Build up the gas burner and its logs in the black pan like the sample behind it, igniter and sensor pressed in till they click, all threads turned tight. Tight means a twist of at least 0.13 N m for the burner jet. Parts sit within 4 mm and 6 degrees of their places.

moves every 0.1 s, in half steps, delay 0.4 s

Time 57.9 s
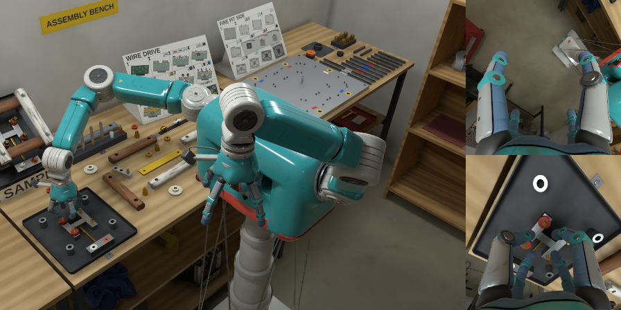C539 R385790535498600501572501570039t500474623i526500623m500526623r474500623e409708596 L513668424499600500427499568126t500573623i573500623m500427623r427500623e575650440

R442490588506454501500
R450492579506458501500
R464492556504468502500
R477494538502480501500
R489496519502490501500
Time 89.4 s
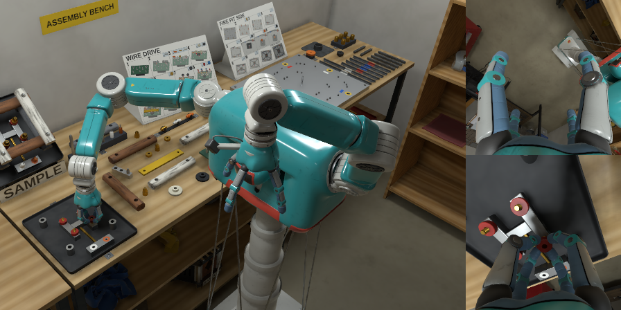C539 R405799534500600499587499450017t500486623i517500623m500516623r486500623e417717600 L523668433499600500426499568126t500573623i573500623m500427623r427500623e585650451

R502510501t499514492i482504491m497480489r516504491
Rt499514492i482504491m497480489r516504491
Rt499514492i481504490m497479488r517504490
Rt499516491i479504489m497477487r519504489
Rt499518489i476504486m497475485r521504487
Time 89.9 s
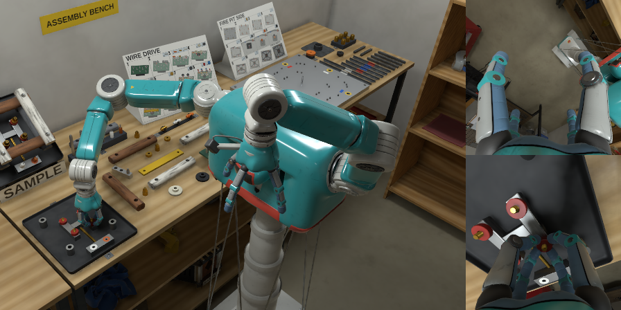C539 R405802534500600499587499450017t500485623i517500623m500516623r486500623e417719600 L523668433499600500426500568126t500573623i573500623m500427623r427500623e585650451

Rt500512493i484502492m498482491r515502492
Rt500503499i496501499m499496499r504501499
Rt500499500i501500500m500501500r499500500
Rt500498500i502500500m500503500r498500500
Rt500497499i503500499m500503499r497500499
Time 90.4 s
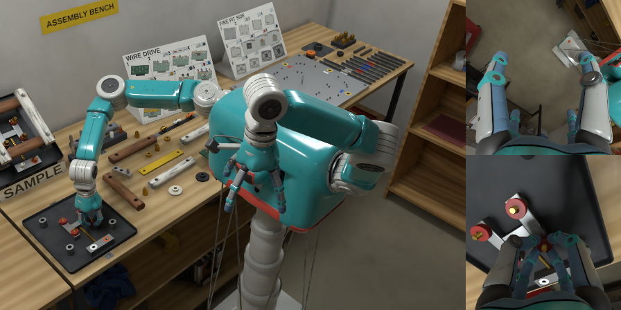C539 R405803534500600499587499450017t500486623i517500623m500516623r486500623e417719600 L523668433499600500426499568126t500573623i573500623m500427623r427500623e585650451

Rt500494500i505500500m500505500r494500500
Rt500493500i505500500r493500500
R499498502t500493501i502500500
Rt500494501
hold
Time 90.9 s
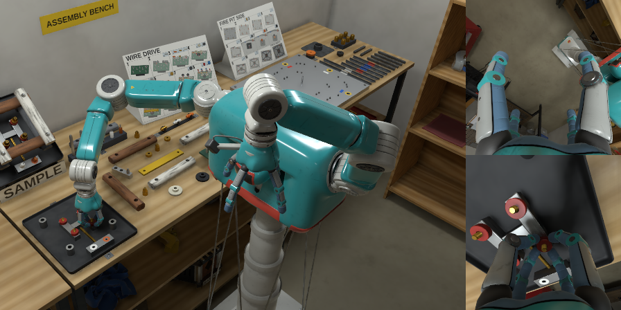C539 R405803534500600499587499450023t500483622i520500623m500519623r483500623e417719600 L523668433499600500426499568126t500573623i573500623m500427623r427500623e585650451

R499492502t500496501
R499474502
R503450508500498500500t500501500
R507432529502488501500t500503500
R513428556500476500500
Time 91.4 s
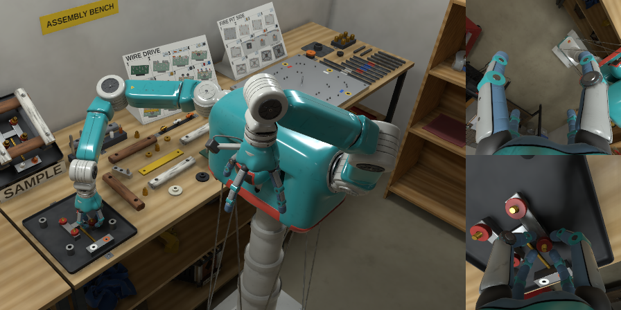C539 R405803534500600499587499450034t500476623i523500623m500523623r477500623e417719600 L523668433499600500426499568126t500573623i573500623m500427623r427500623e585650451

R518440589500462500500
R523452606501452498500
R523464606501454498500
R521472592500460500500
R515480566502470501500
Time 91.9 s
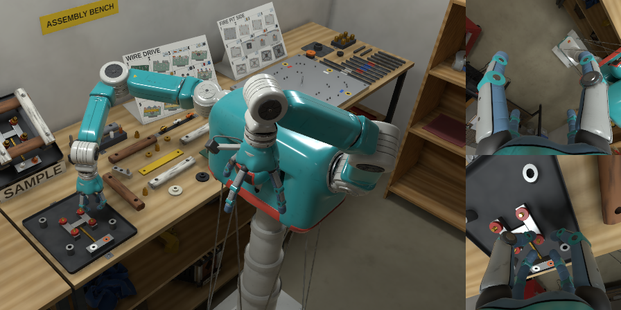C539 R407788543500600499593500462033t500476623i523500623m500523623r477500623e419711608 L523668433499600500426499568126t500573623i573500623m500427623r427500623e585650451

R508488541503480499500
R503494519
R499496506500498500500
hold
R502498501
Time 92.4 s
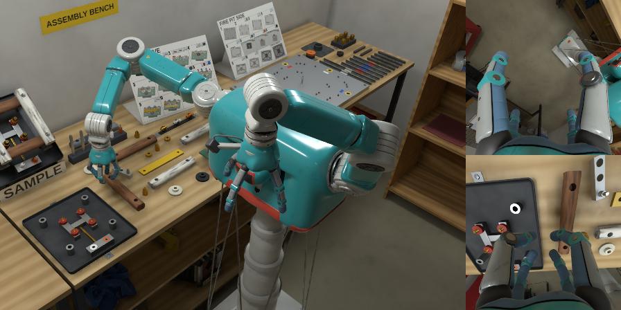C539 R412781567500600500600500498033t500477623i523500623m500523623r477500623e429700631 L523668434499600500426500568126t500573623i573500623m500427623r427500623e585650451

hold
B495500500
B488500500
B482500500
B475500500
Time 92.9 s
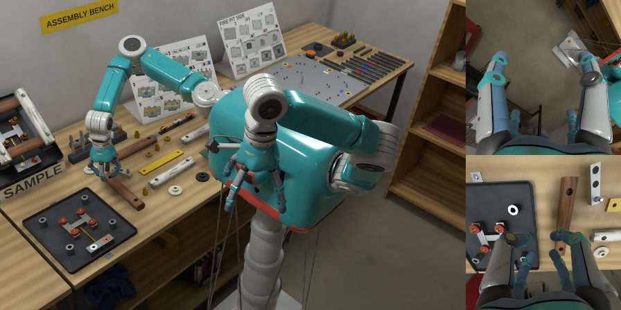C539 R412780568500600500600500500033t500477623i523500623m500523623r477500623e430699633 L523668433499600500426499568126t500573623i573500623m500427623r427500623e585650451

B468500499
B462500499
B456500499
B450500500
B445500500
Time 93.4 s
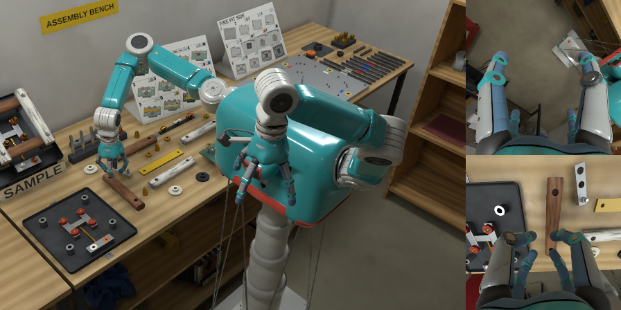C539 R418780575500600500600500500033t500477623i523500623m500523623r477500623e435699638 L530668440499600500426499568126t500573623i573500623m500427623r427500623e590650457

B441500500
B437500499
B434500499
B432500499
B431500499
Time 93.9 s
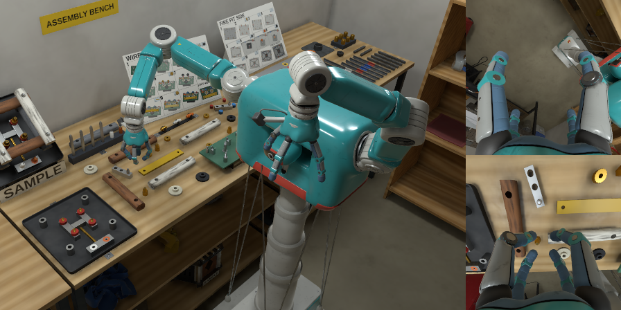C539 R437780596500600500600500500033t500477623i523500623m500523623r477500623e453699657 L548668461499600500426499568126t500573623i573500623m500427623r427500623e608650476

B429500499
B430500499
B430500499
B431500499
B433500499
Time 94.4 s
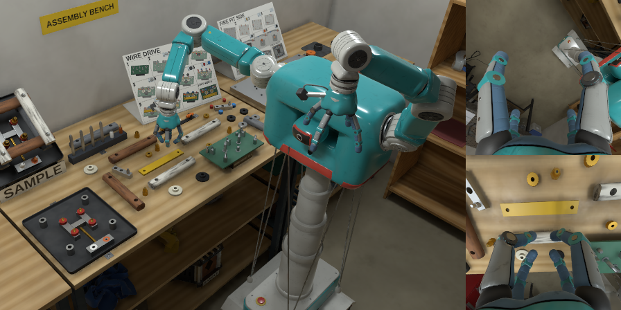C539 R462780623500600500600500500033t500477623i523500623m500523623r477500623e478699685 L573668488499600500426500568126t500573623i573500623m500427623r427500623e632650503

B436500500
B441500500
B445500500
B449500500
B455500499
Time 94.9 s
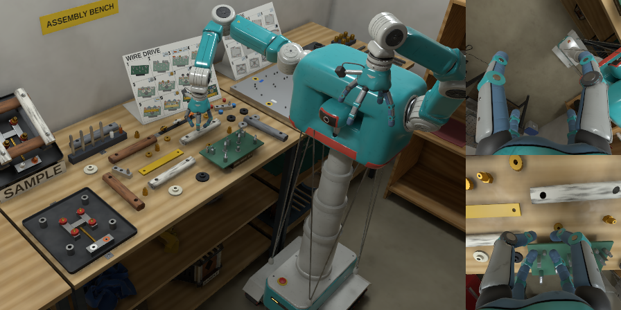C539 R488780652500600500600500500033t500477623i523500623m500523623r477500623e504699713 L599668517499600500427500568126t500573623i573500623m500427623r427500623e658650531

B461500499
B466500499
B473500499
B481500499
B488500499
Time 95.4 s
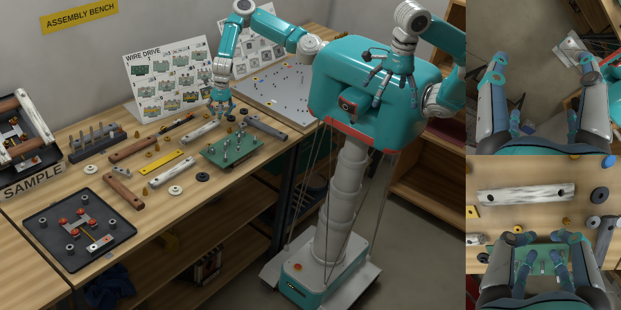C539 R507780673500600500600500500033t500477623i523500623m500523623r477500623e524699735 L619668537499600500427499568126t500573623i573500623m500427623r427500623e678650553

hold
hold
hold
hold
hold
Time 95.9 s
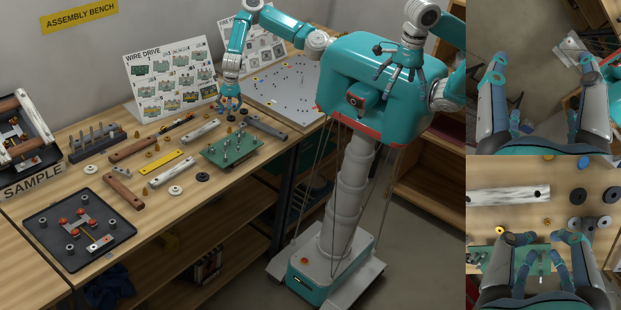C539 R515780681500600500600500500033t500477623i523500623m500523623r477500623e533699745 L626668546499600500427499568126t500573623i573500623m500427623r427500623e687650563

hold
hold
R502514501500504500500
R505532504500508500500
R508552508500512500500
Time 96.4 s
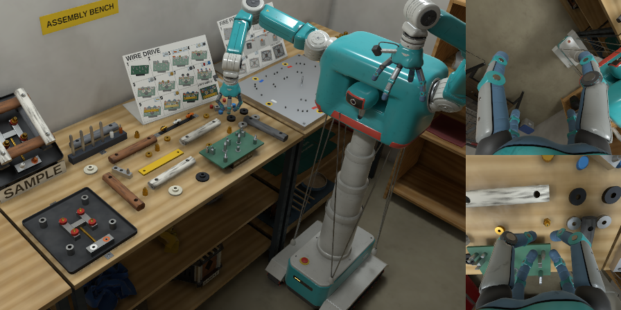C539 R515780681500600500600500500033t500477623i523500623m500523623r477500623e534699745 L626668546499600500427499568126t500573623i573500623m500427623r427500623e687650563

R510566507500514500500
R511574505500512500500
R507574505499510502500
R503558503
R504542502500502500500
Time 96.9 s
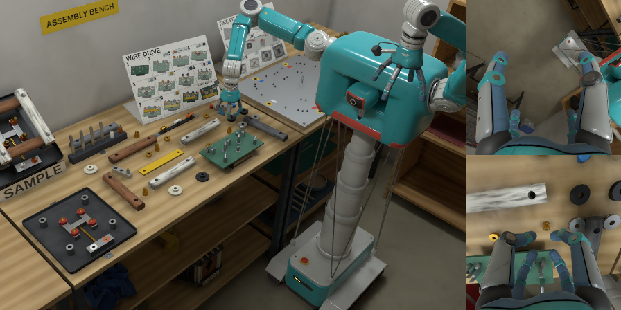C539 R516789682500600500600500492033t500477623i523500623m500523623r477500623e532701744 L626668545499600500427499568126t500573623i573500623m500427623r427500623e687650563

R502528501
R501520503
R502510501
hold
hold
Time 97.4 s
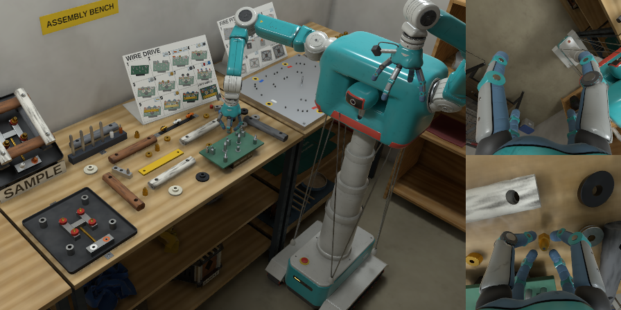C539 R517806682500600500599500486033t500477623i523500623m500523623r477500623e529710740 L626668545499600500427499568126t500573623i573500623m500427623r427500623e687650563

Rt500505500i496500500m500495500r504500500
Rt500512500i488500500m500488500r512500500
Rt500512500i488500500m500488500
Rt500502499i497500499m500496499r503500499
Rt500504497i494500496m500492495r506500496
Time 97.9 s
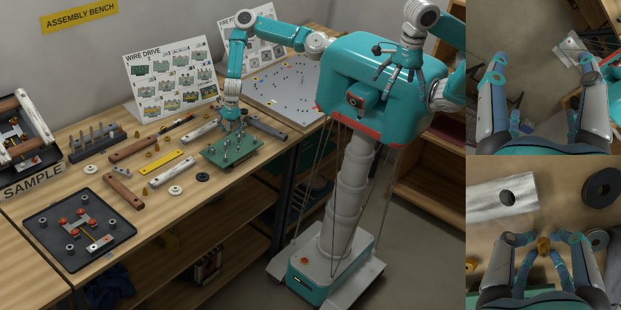C539 R517808682500600500599500486033t500477623i523500623m500523623r477500623e528712739 L626668545499600500427499568126t500573623i573500623m500427623r427500623e687650563

Rt500508495i489500493m500487492r510500494
R501496503t500506497i491500495m500490495r508500496
R501478503i492500496m500491496r507500497
R500456500
R499436497500496500500
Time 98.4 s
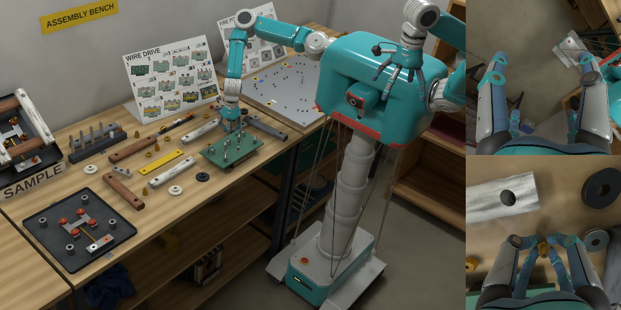C539 R517808682500600500599500486016t500485623i516500623m500515623r485500622e528711739 L626668545499600500427499568126t500573623i573500623m500427623r427500623e687650563

R497424497500490500500
R486428487500464500500t500506497i491500496m500490495r508500496
R472440479500436500500t500507496i489500495m500488494r509500495
R464450473501420498500t500508496i488500494m500487493r511500495
R463456471501416498500e490492478
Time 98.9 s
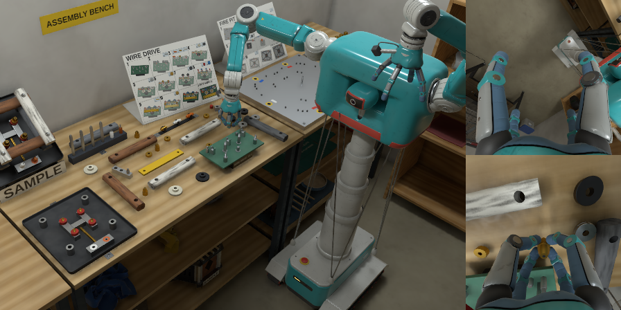C539 R517798682500600500599500489016t500486623i515500622m500515623r486500622e530707742 L626668545499600500427500568126t500573623i573500623m500427623r427500623e687650563

R465460471498416499500t500508496
R466462472498416499500
R464464473500416500500
R464464473500416500500t500507496i490500495m500489494r508500495
R466466474500418500500t500508496i489500494m500488493r509500495
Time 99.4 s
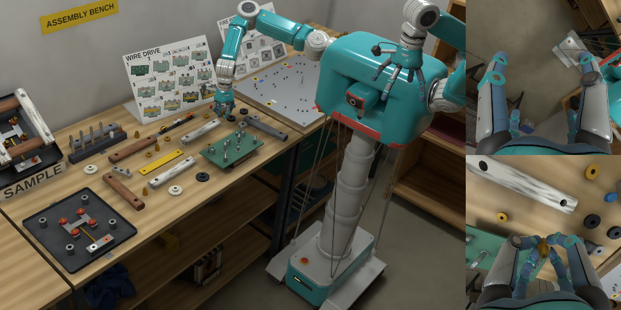C539 R508783675500600500586500551015t500486622i515500622m500514623r486500622e530703740 L625668545499600500427500568126t500573623i573500623m500427623r427500623e687650563

R469470476500426500500i488500494m500487493r510500495
R476476481500442500500
R484484486499460502500
R493492495499480502500t500505498i493499497m501491496r506499498
hold
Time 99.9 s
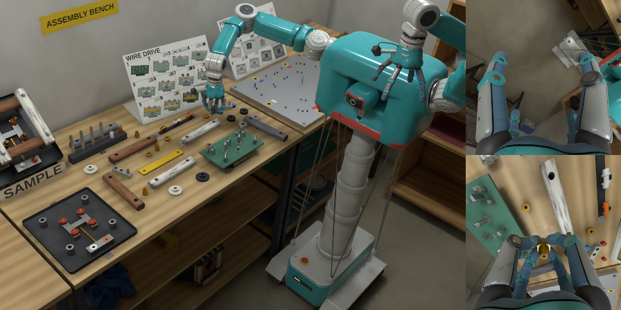C539 R498774668500600500525500597015t500486622i515500622m500514622r486500622e527703733 L625668545499600500427499568126t500573623i573500623m500427623r427500623e687650563

Rt500505497
R501496503500500500500r506499497
hold
hold
hold
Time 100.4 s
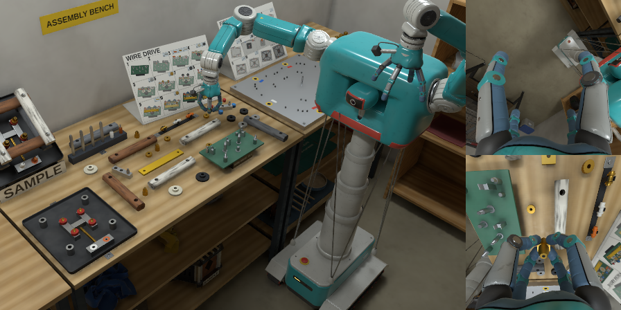C539 R495772665500600500501500600016t500486623i515500622m500515623r485500622e525704730 L626668545499600500427499568126t500573623i573500623m500427623r427500623e687650563

B503500500
B510500500
B518500500
B525500500
B531500500
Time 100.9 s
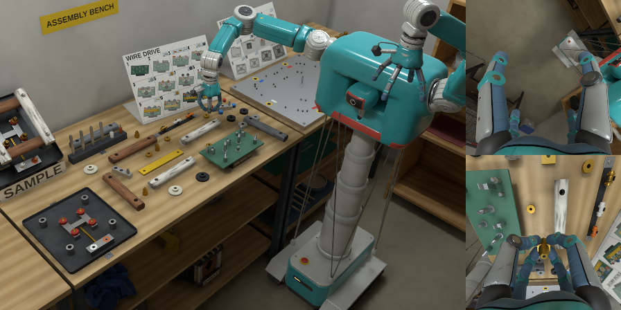C539 R495772665500600500500500600016t500486622i515500622m500515623r486500622e525704730 L626668545499600500427499568126t500573623i573500623m500427623r427500623e687650563

B538500499
B544500499
B550500499
B555500499
B559500498
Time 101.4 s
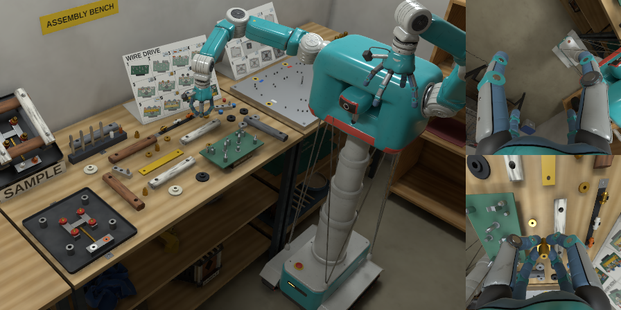C539 R486772656500600500501500600016t500486622i515500622m500515623r486500622e518704722 L617668536499600500427500568126t500573623i573500623m500427623r427500623e680650554

B563500498
R500498500 B567500498
B568500499
Ri492499496m501491495r506499497 B570499499
B571499499
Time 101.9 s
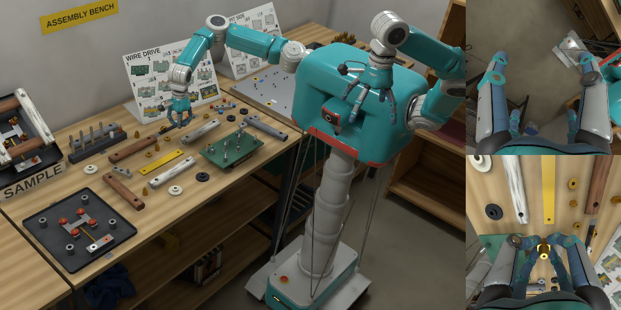C539 R466772634500600500501500600016t500486622i515500622m500515623r486500622e498704701 L596668514499600500427499568126t500573623i573500623m500427623r427500623e660650534

B570499501
B569500502
B567500502
B565500502
B562500501
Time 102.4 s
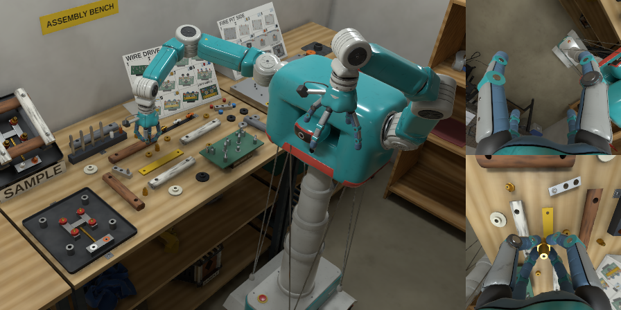C539 R439772607500600500501500600016t500486622i515500622m500515622r486500622e473704674 L568668486499600500427499569126t500573623i573500623m500427623r427500623e633650505

Ri492499496m501491496r506499497 B558500501
Ri492499496m501491496r506499497 B553500501
Ri492499496m501491496r506499497 B548500501
Ri492499497m501491496r506499498 B543500500
Ri492499497m501491496r506499498 B536500500
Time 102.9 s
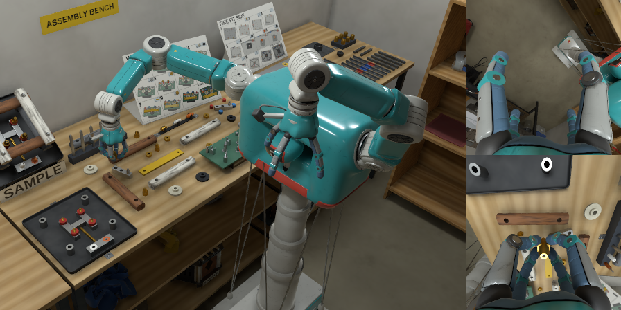C539 R415772581500600500502500600016t500486622i515500622m500515622r486500622e448704648 L544668459499600500427500569126t500573623i573500623m500427623r427500623e608650479

Ri492499496m501491496r506499497 B529500500
Ri492499496m501491496r506499497 B522500500
Ri492499496m501491496r506499497 B515500500
Ri492499496m501491496r506499497 B508500500
Ri492499496m501491496r506499497
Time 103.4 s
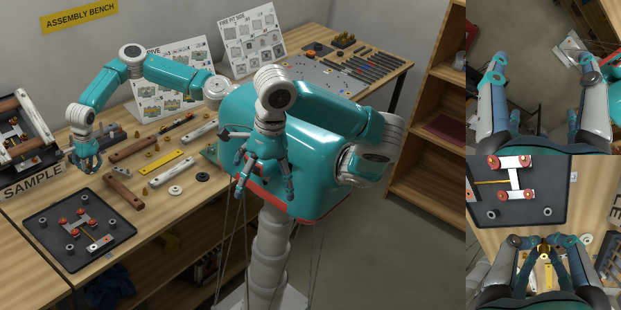C539 R398772563500600500502500600016t500486622i515500622m500515622r485500622e430704629 L527668442499600500427500569126t500573623i573500623m500427623r427500623e591650460

Ri492499496m501491496r506499497
Ri492499497m501491496r506499498
Ri492499497m501491496r506499498
Ri492499496m501491496r506498497
Ri492498496m501491496r506498497
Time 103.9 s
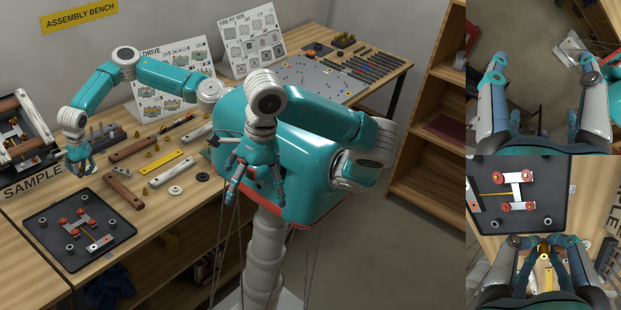C539 R395772559500600500501500600016t500486622i515500622m500515622r485500622e425704624 L524668438499600500427500569126t500573623i573500623m500427623r427500623e586650455

Ri492498496m501491496r506498497
Ri492498496m501491496r506498497
Ri492498496m501491496r506498497
Ri492498496m501491496r506498497
R499500497500492500500i492498496m501491496r506498498
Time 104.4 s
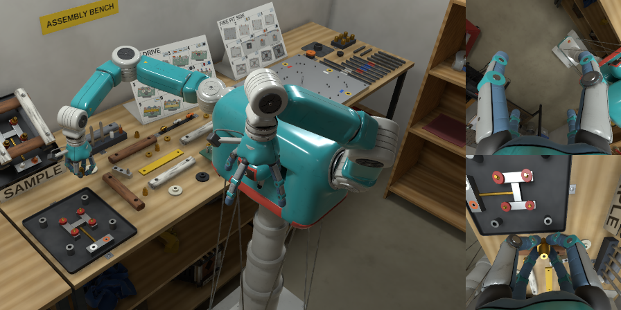C539 R395772559500600500501500600016t500486622i515500622m500515623r485500622e425704624 L524668438499600500427499569126t500573623i573500623m500427623r427500623e586650455

R496506489500478500500i492498496m501491496r506498498
R490514478500458500500i492498496m501491496r506498497
R485522469500440500500i492498496m501491496r506498497
R481528463500428500500i492498496m501491496r506498497
R480528461500424500500i492498496m501491495r506498497
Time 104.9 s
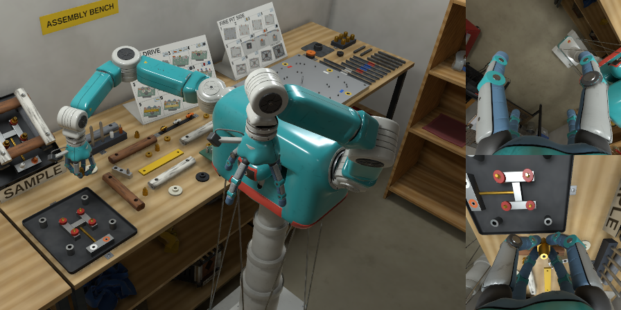C539 R394772559500600500497500600016t500486622i515500622m500515623r485500622e425704624 L524668438499600500427500569126t500573623i573500623m500427623r427500623e586650455

R481528459500420500500i492498496m501491495r506498497
R481530459500418500500i492498496m501491495r506498497
R480532461500420500500i492498496m501491496r506498497
R480530461498420499500i492498496m501491496r506498497
R480528461498422499500i492498496m501491496r506498497
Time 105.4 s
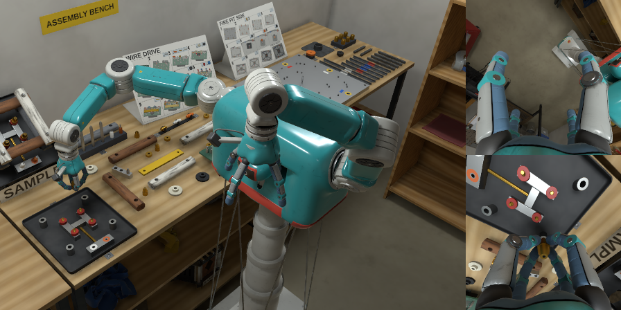C539 R390780549500600500439500579016t500486622i515500622m500515622r485500622e422711614 L524668438499600500427500569126t500573623i573500623m500427623r427500623e586650455

R483526464499426502500i492498496m501491496r506498498
R487522470499438502500i492498496m501491496r506498498
R490514478500456500500i492498497m501491496r506498498
R494506489500476500500i492498496m501491496r506498497
R499500497499490502500i492498496m501491496r506498497
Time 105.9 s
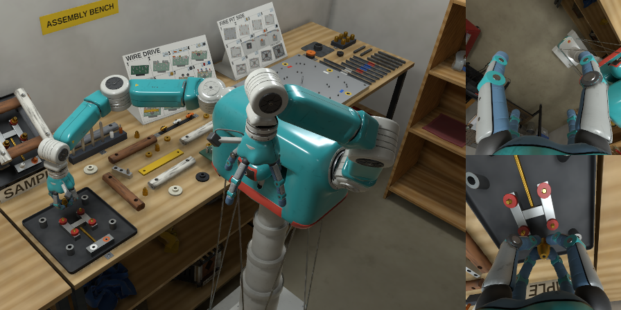C539 R384789538500600500401500516016t500486622i515500622m500515622r485500622e420719600 L524668438499600500427499569126t500573623i573500623m500427623r427500623e586650455

Ri492498496m501491496r506498497
Ri492498496m501491496r506498497
Ri492498496m501491496r506498497
R502506501i492498496m501491496r506498497
R504518502i492498497m501491496r506498498
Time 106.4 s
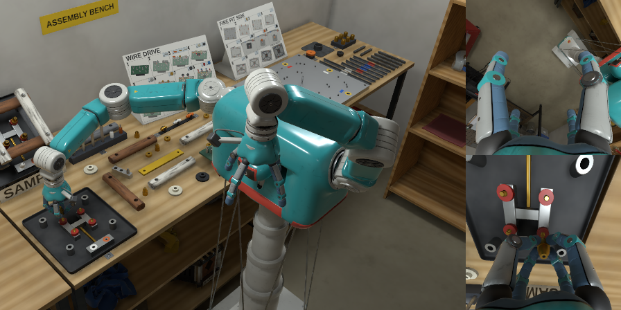C539 R382792533500600499401500487016t500486622i515500622m500515622r485500622e421723593 L524668438499600500427499569126t500573623i573500623m500427623r427500623e586650455

R503524503i492498497m501491496r506498498
R501520503i492498496m501491496r506498497
R502514501i492498496m501491496r506498497
R502512501i492498496m501491496r506498497
R501510503i492498496m501491496r506498497
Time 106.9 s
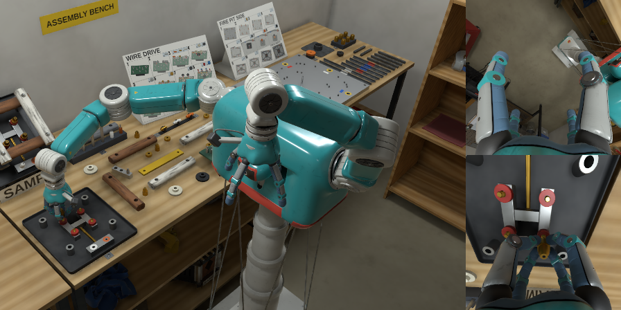C539 R382796534500600499401500487016t500486622i515500622m500515622r485500622e421724593 L524668438499600500427499569126t500573623i573500623m500427623r427500623e586650455

R501502503i492498496m501491496r506498497
Rt500506497i490498496m501490495r507498497
Rt500507497i489498495m501488494r509498496
Rt500508496i488498494m501487493r510498495
R501500503503526499500t500514493i480498488m501478487r519498489
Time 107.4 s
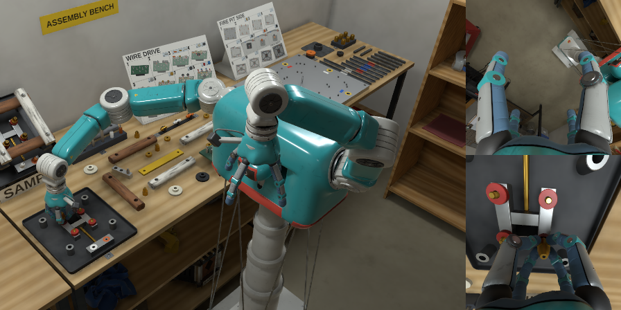C539 R382799534499600499401499487016t500486622i515500622m500515622r486500622e421726592 L524668438499600500427499569126t500573623i573500623m500427623r427500623e586650455

R501500503501568498500t500518489i474498482m501472481r525498484
R501500503500594500500t500518489i473498482m501472480r525498483
R501500503500602500500i474498482m501472480r525498483e499494497
R501500503500602500500t500518488i474498482m501473480r524498483
R500500504500602500500i474498482m501473480r524498483
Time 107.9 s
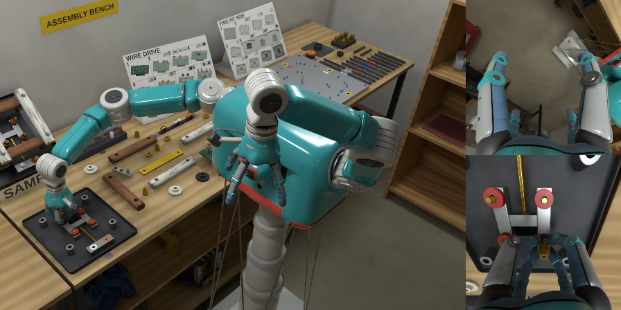C539 R382799533500600500400500502014t500486622i514500622m500514622r486500621e421726592 L524668438499600500427499569126t500573623i573500623m500427623r427500623e586650455

R500500504502602501500i474498483m501473481r524498484
R500500504502602501500i474498482m501473481r524498484
R500500504499600502500i474498482m501473481r524498484
R500500504499600502500i474498482m501473481r524498484
R500500504500602500500i474498482m501473481r524498484
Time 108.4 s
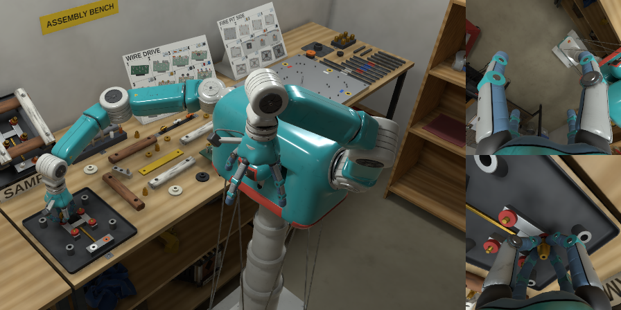C539 R382800533500600499444501583013t500487621i514500621m500513622r487500621e421725592 L524668438499600500427499569126t500573623i573500623m500427623r427500623e586650455

R500500504500602500500i474498482m502473481r524498484
R500500504502602501500i474498482m502473481r524498484
R500500504502602501500i474498482m502473481r524497484
R500500504500602500500i474498482m502473481r524497484
R502500505500602500500i474497482m502473481r524497484
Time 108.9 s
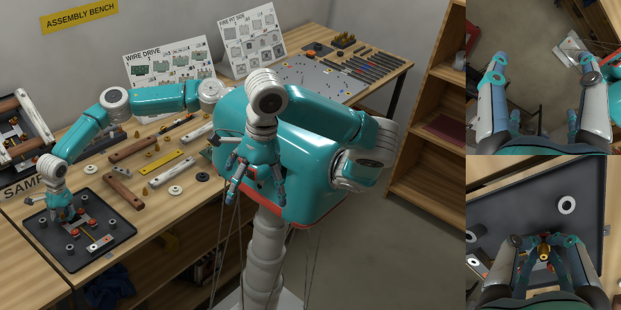C539 R382800533500600499536501593013t500487621i514500621m500513622r487500621e421725592 L524668438499600500427499569126t500573623i573500623m500427623r427500623e586650455

R502500505500602500500i474497482m502473481r524497484
R502500505500602500500i474497482m502473481r524497484
R502500505500602500500i474497482m502473481r524497484
R502500505500602500500i474497482m502473481r524497484
R502500505502602501500t500519488i474497482m502473481r524497484
